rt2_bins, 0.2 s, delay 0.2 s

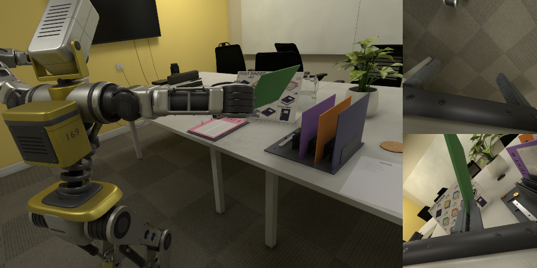R 489 -507 253, 86 -50 -4, -45 -73 -51, 4. L 364 301 274, 0 0 -100, 0 100 0, 110. Base. Camera -517 -634 548, 86 32 -40, 31 -95 -10

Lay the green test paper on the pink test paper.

0 144 159 114 151 116 127 255 128 128 128 128 128 128 0 128 128 128
